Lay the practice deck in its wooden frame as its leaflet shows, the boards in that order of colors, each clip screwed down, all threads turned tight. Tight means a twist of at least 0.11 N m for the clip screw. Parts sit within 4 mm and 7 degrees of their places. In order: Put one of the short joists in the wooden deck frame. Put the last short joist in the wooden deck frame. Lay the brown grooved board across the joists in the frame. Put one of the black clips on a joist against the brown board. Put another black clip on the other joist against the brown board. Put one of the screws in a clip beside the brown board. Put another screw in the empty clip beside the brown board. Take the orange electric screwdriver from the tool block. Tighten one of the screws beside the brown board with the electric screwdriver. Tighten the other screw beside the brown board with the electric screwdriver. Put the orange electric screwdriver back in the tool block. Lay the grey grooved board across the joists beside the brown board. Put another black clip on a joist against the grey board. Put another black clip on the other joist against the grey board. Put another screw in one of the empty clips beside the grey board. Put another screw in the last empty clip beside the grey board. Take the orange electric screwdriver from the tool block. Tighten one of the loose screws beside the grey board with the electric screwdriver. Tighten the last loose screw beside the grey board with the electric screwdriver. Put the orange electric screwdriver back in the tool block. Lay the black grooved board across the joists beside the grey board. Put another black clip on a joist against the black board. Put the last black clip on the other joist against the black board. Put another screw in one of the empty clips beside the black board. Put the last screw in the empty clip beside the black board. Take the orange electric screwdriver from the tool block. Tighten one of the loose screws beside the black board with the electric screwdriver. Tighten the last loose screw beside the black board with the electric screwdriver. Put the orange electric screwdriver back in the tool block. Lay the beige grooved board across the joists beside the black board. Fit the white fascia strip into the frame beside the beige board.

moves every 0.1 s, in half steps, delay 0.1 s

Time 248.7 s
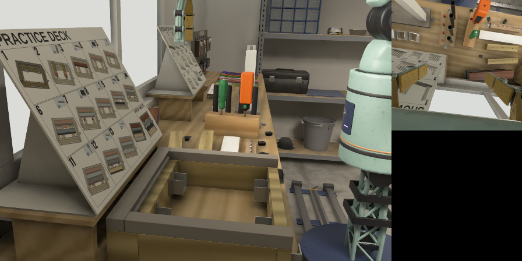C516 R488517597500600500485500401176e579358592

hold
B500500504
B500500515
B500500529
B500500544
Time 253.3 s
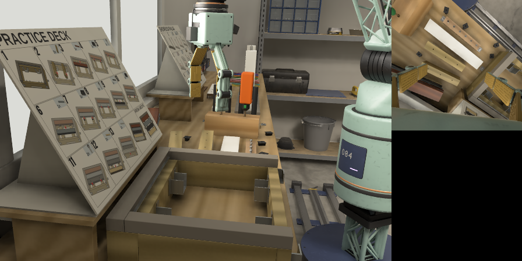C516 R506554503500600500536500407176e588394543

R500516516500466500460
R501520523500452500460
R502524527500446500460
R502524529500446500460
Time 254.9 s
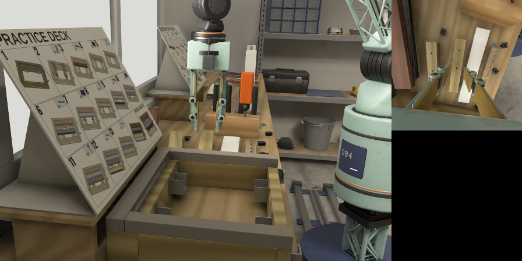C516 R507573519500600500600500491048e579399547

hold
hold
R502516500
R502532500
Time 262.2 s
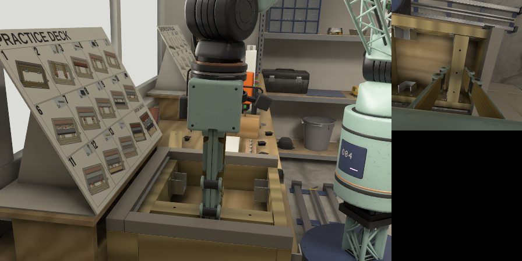C516 R505580399500600500485500401043e577446479

hold
hold
hold
R500484500
R500466500
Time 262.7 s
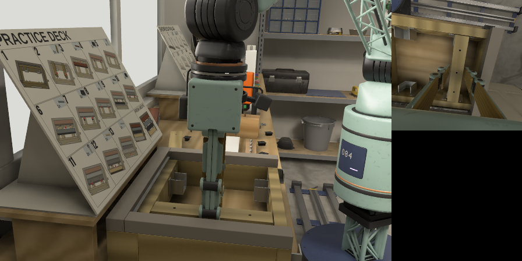C516 R505579399500600500485500401049e577445479

R499438504500502500500
R499426514500506500500
R493442548500516500500
R485472583500528498500
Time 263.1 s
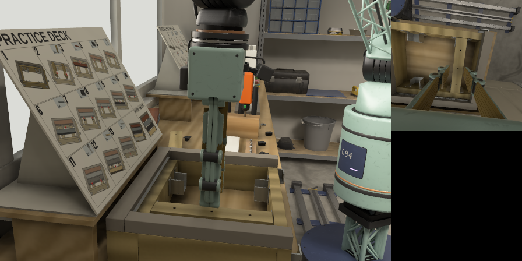C516 R504565406499600500476500403049e580437484

R481492602500532498500
R482494605500534498500
R482500605500534498500
R481500609502532499500
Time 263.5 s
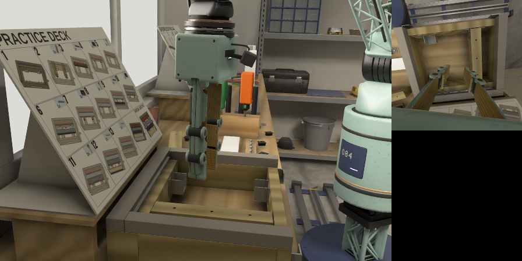C516 R501565426499600499455499411049e578425498

R482498607502532499500
R482498605502534499500
R482500607504534499500
R482500607504532499500
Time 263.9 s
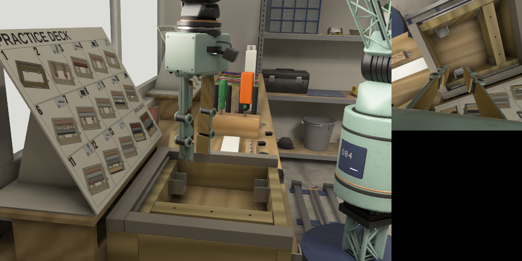C516 R496564452500600499431499427049e577417512

R482500607504532499500
R482500605502532499500
R482498605502532499500
R480500606504534499500
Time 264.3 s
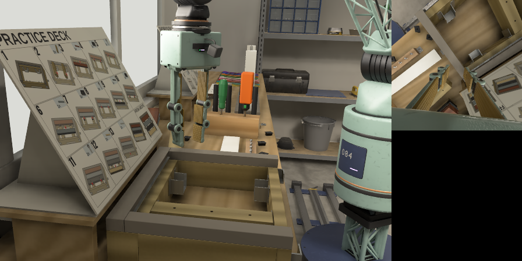C516 R492565476500600498416499446049e575411525

R482498607504534499500
R482500607504532501500
R482500607502532500500
R482500605502532499500
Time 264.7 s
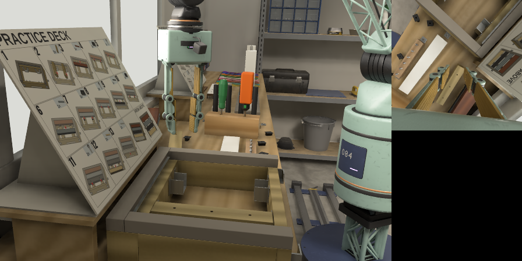C516 R489565496500600498406499466049e573407537

R482500607504532499500
R482502605504532499500
R482512596504532501500
R485524583504528501500
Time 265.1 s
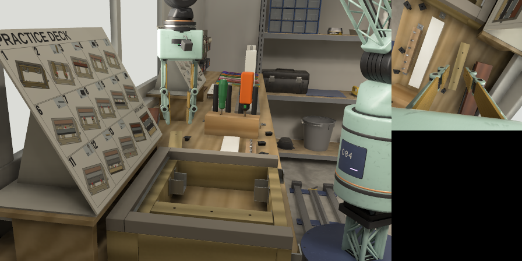C516 R485565519500600499400500491049e571405549

R493532548504518501500
R496530516
R500524498
R500516498
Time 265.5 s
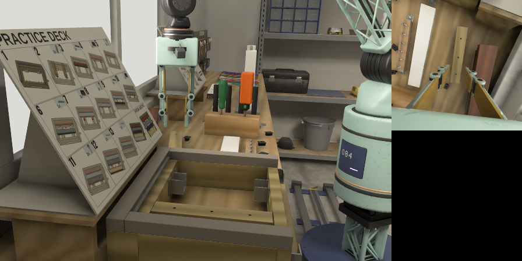C516 R484572525500600500400500499049e567407551

R500506498
hold
hold
R499506494
R501512488
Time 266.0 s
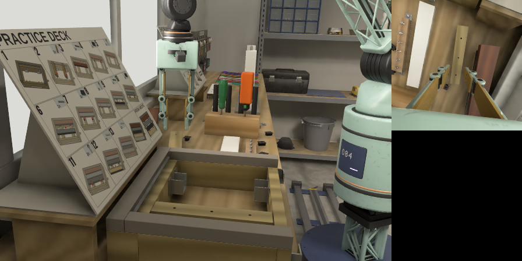C516 R484573525499600500400499498049e567408550

R501520480
R501526476
R500532482
R500532492
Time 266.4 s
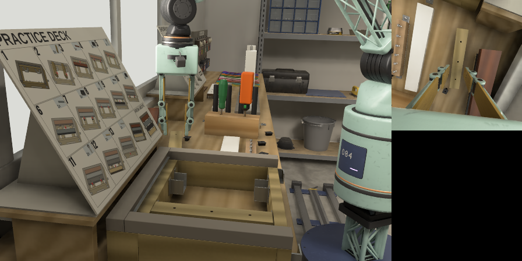C516 R484578520500600501400500498049e564411547

R499530498498500500500
R500526500
R500520500
R502514500
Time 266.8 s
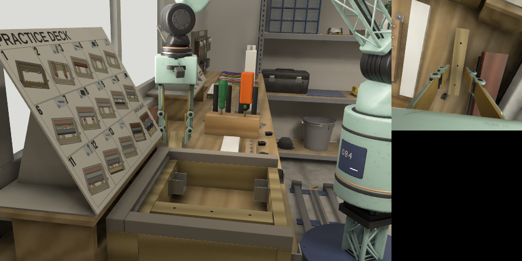C516 R484584520500600500400500498049e561414546

R500508500
hold
hold
R500498500500500500460
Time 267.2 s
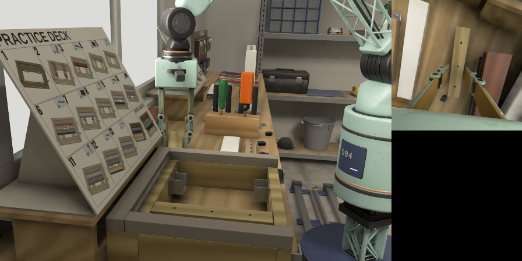C516 R484585520500600500400500498049e561415546

R500500500500500500460
R500500500500500500460
R500500500500500500460
hold
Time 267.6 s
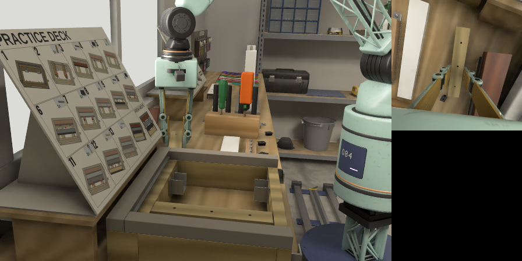C516 R484585520500600500400500498037e561414546

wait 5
R504472493500496500500
R510444484500488500500
R520424466500474500500
R529424447500462500500
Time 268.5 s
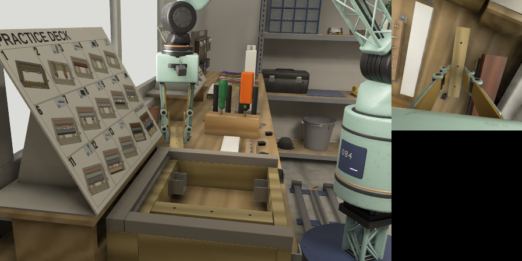C516 R486577517500600500400499492037e567409546

R535422436500458498500
R538426435500456498500
R537442428499454498500
R539458421499454498500
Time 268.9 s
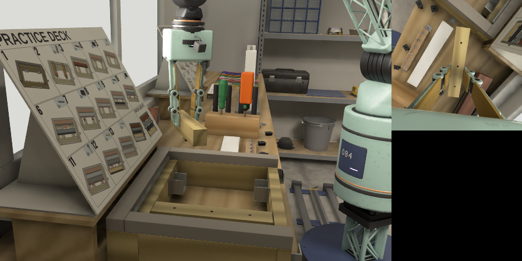C516 R493561504499600501408500460037e579402540

R537476412499456498500
R538490406499456498500
R531500400498454500500
R524500397498454500500
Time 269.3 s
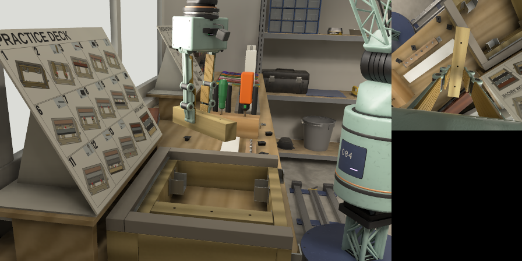C516 R502557481500600501431501428037e584402530

R518500395496456499500
R512500394496456499500
R510500394496456499500
R510502396496456499500
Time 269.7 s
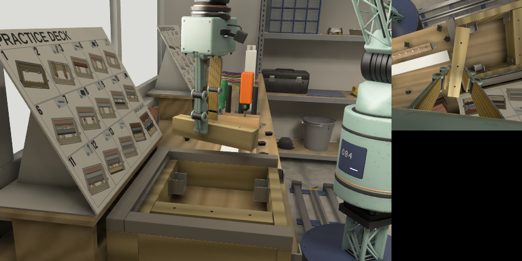C516 R505556461500600501456501410037e584408517

R509516406496458499500
R506528419496462501500
R503534453496478501500
R501530486
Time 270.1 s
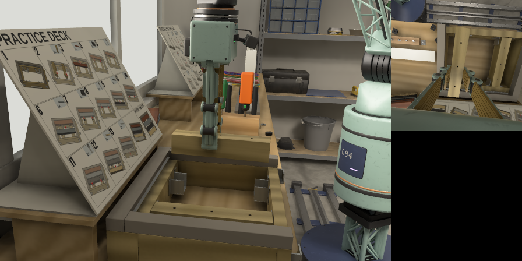C516 R507562441500600502485502401037e583415507

R497522503
R497512503
R500506502
hold
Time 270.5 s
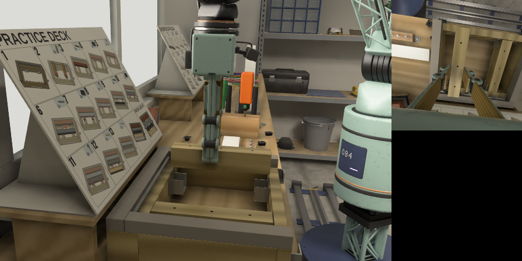C516 R507565441500600500485500401037e581416507

hold
hold
R500504500
R500510502
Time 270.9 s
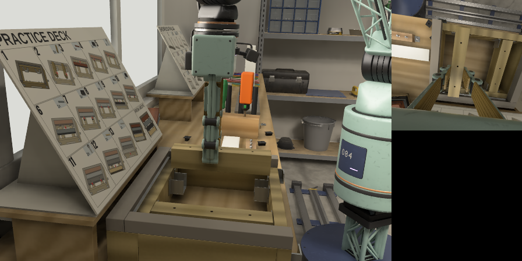C516 R507565441500600500485500401037e581416507

R500516502
R500518500
R500522500
R502522500
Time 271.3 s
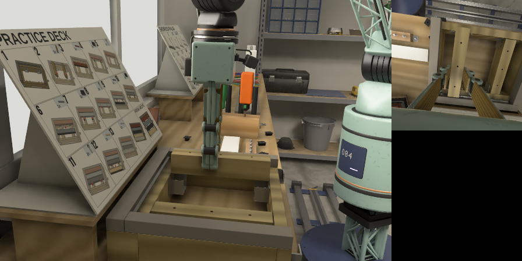C516 R507570442500600500485500401037e580418506

R502524500
R500526500
R498530500
R500530500
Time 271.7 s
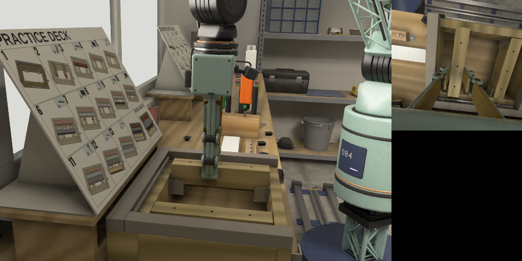C516 R507576442500600500485500401037e578421504

R500524500
R500518500500500500511
hold
hold
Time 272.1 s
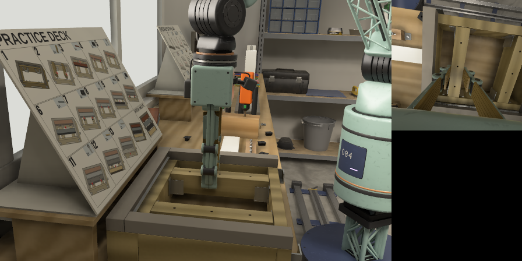C516 R507580442500600500485500401048e577423503

hold
hold
hold
hold
R500484500
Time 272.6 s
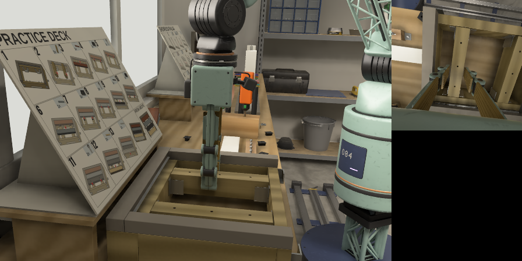C516 R507580442500600500485500401048e577423503

R500464500500498500500
R499438504500496500500
R495426513500492500500
R484430542500478500500
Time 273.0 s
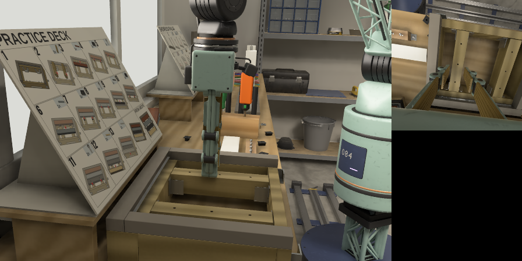C516 R506566444500600500490500401049e581417507

R472450569500464498500
R461474588500456498500
R460490595500454498521
R457496599502454500500
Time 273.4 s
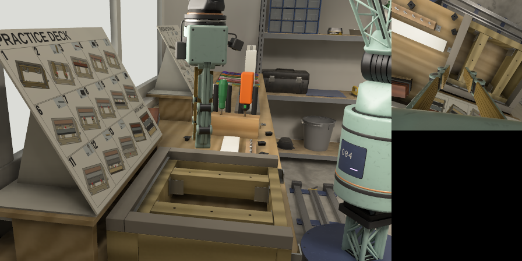C516 R499561460500600499519499402050e579411519

R456496601502456500500
R458496601502454500500
R459496599502454500500
R461496600504456501500
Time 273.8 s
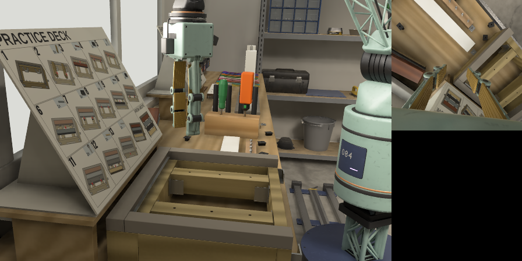C516 R489560485501600498555498417070e575408531

R459496599504456501500
R459496599504454501500
R459496599504454501500
R459496599502456500500
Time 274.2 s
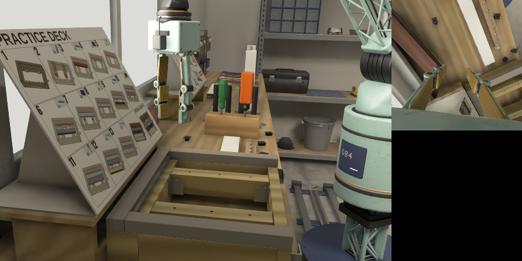C516 R480559507501600499580499440070e570407542

R457496599501456502500
R457496599501456502500
R459496599504454501500
R459498599504454501500
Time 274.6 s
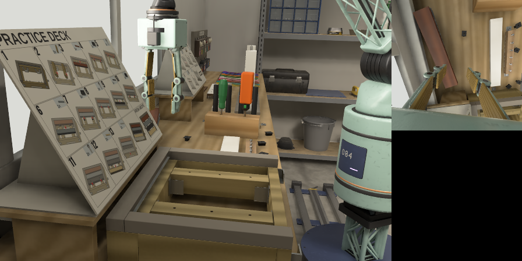C516 R471558529501600499596499472070e566408554

R459498597503456503500
R463498590501460502500
R468502577502466500500
R477512554504476501500
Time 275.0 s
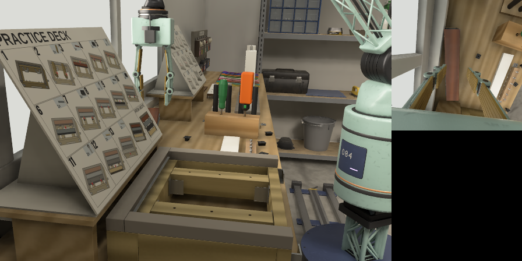C516 R464558546501600498600499498070e561410564

R487520530503486503500
R493522511
R499516504
R500508500502500500500
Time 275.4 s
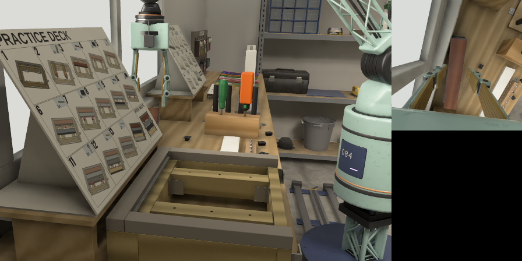C516 R462562550500600499600500504070e559412566

hold
hold
hold
R500502490
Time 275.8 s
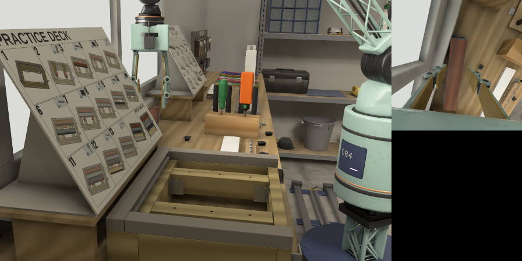C516 R462562550500600500600500504069e559412565

R499506477
R498512463
R497518452
R497522450
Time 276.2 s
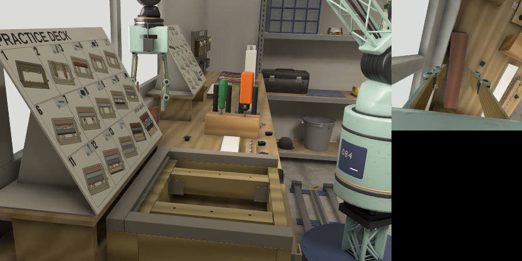C516 R462565541500600500600499504070e558414561

R499526461
R500528475
R500530490
R500524498
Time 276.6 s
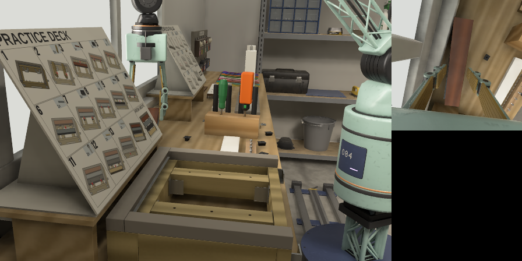C516 R462571537501600501600499504070e555417557

R500516500
R500506502
hold
R500500500
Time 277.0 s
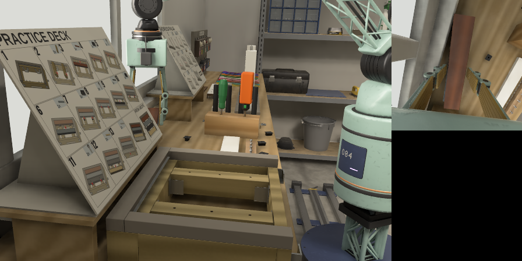C516 R461572537500600500600500504070e554418557

R500500500500500500460
R500500500500500500460
R500500500500500500460
hold
R500500500500500500460
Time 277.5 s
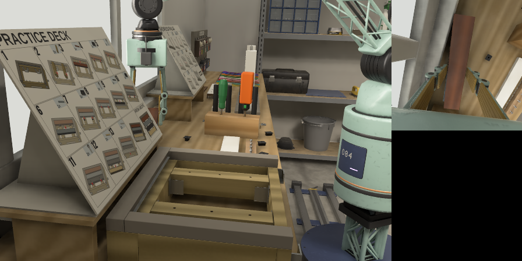C516 R461573537500600500600500504056e554418557

R500500500500500500490
R500500500500500500490
R500500500500500500490
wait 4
R507474496
R515448489
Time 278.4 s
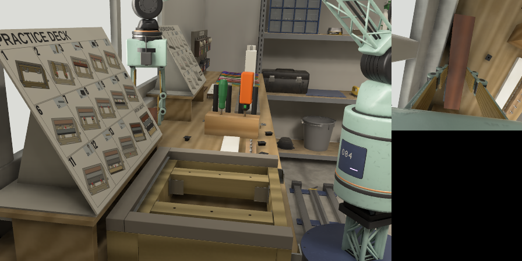C516 R462571536501600500600499504056e555417557

R537434474500502500500
R555438457500504500500
R568446446
R569456442500502498500
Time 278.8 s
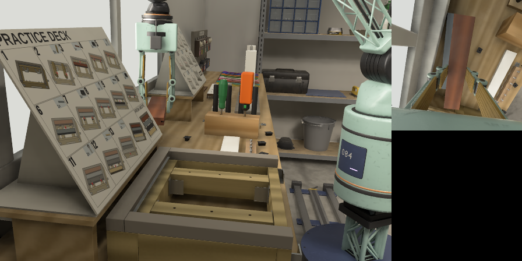C516 R474557527498600500600502502056e567406554

R568472438501504496500
R571480432499504496500
R572488428499504498500
R570494426499504498500
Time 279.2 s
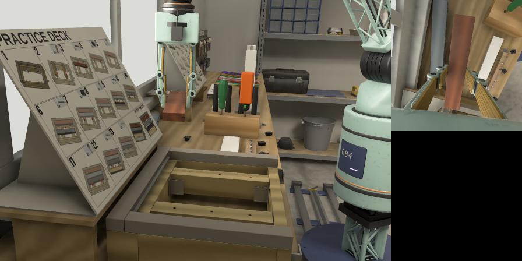C516 R488553514499600500600501499056e578400548

R571498422
R569500424499502496500
R561498422499504498500
R552500418499504498500
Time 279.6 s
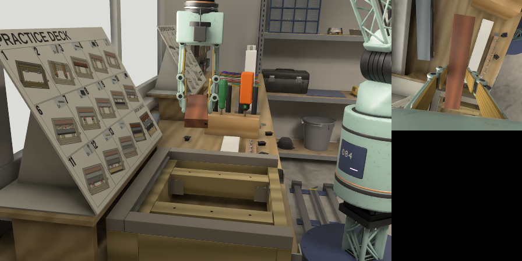C516 R504553495499600501600501495056e587397540

R538500414499504498500
R522500413499504498500
R503500408
R489500405496502499500
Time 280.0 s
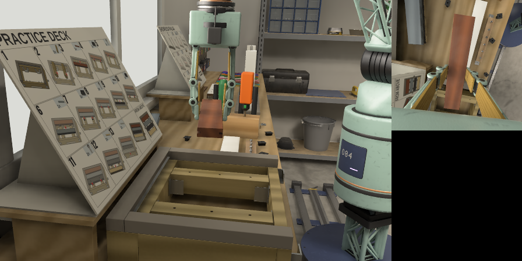C516 R508553478500600502600500493056e588400529

R478500400496504499500
R472500399498504501500
R468500400498504501500
R468500400
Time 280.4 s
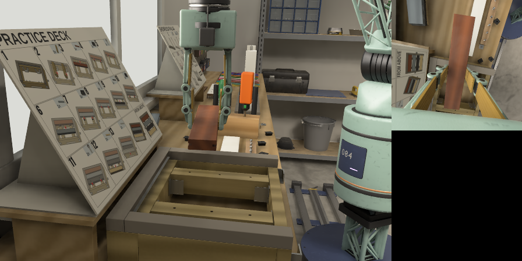C516 R502553453501600502599499490056e583409517

R468500400495504503500
R470502401495504503500
R469506403495504503500
R466514406498504501500
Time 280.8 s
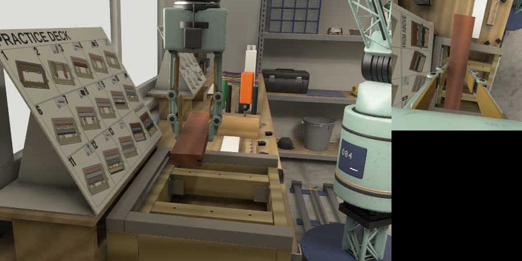C516 R495554432501600501599499487056e577422504

R467532419498504501500
R469546437
R479544464
R493532488
